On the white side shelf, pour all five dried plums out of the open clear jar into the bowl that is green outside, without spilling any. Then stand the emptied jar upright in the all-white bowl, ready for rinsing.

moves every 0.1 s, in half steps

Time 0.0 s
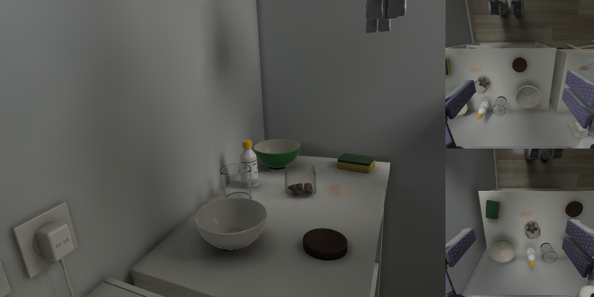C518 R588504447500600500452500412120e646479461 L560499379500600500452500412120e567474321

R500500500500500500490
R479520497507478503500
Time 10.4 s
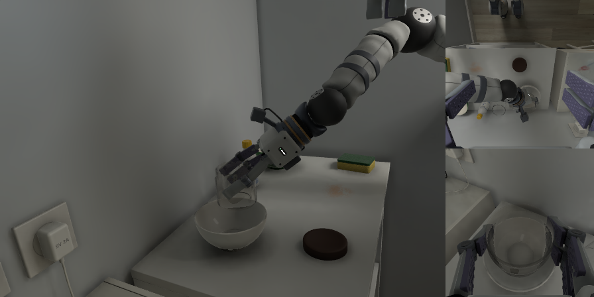C518 R497567402418557502503500600077e596505431 L560499379500600500452500412120e567474321

hold
R484538498500490500500
R470572498500482500500e478566507
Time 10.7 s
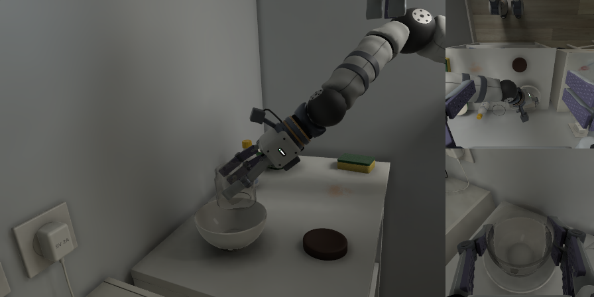C518 R497567401418557502502500600077e596506431 L560499379500600500452500412120e567474321

R473592498500484500500e474582507
R487580499
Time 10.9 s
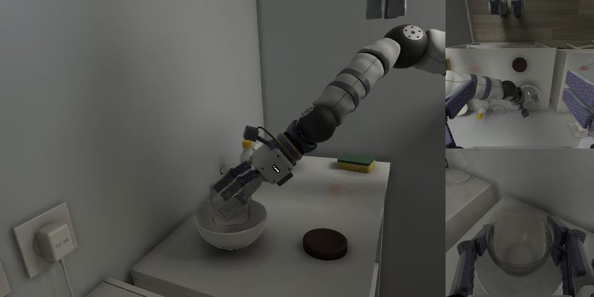C518 R493576401418558496495500600077e593515432 L560499379500600500452500412120e567474321

R499564498
R502544499
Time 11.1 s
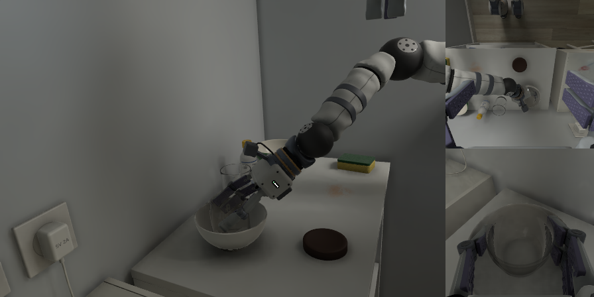C518 R492585401418557495494500600077e592520432 L560499379500600500452500412120e567474321

R500526500
R500512500
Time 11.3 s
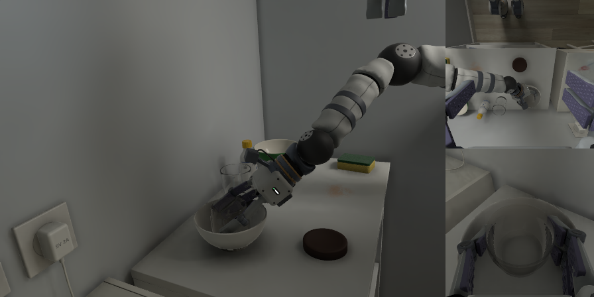C518 R493587401418557495494500600077e592522433 L560498379500600500452500412120e567474321

hold
hold
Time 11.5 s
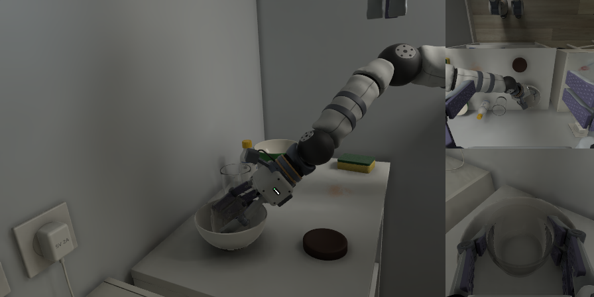C518 R493587401418557495494500600077e592522433 L560499379500600500452500412120e567474321

hold
R499508498501500497510
hold
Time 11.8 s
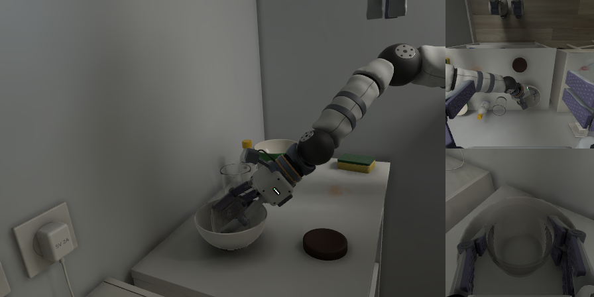C518 R493587401418557495494500600077e592522433 L560499379500600500452500412120e566474321

hold
hold
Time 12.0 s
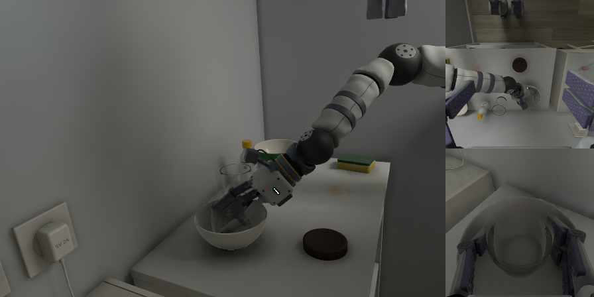C518 R493587401418557495494500600077e592522433 L560499379500600500452500412120e567474321

hold
hold
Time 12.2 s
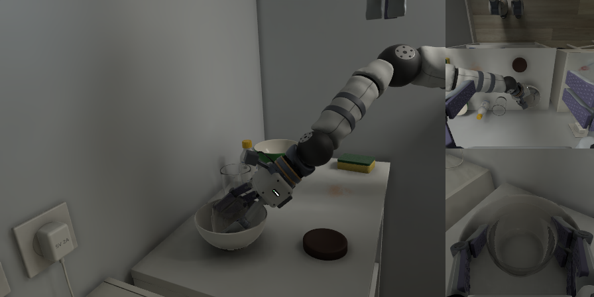C518 R493588401419558495494500600086e592522432 L560499379500600500452500412120e566474321

hold
hold
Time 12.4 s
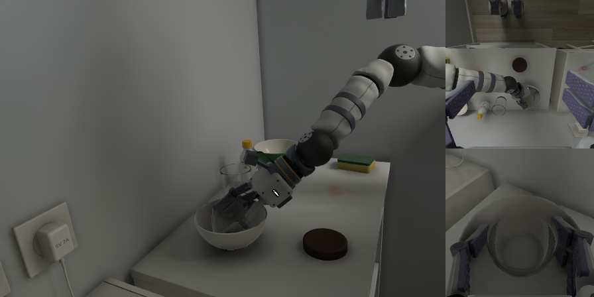C518 R493588401419558495494500600087e592522432 L560498379500600500452500412120e567474321

R504486500
R510462501
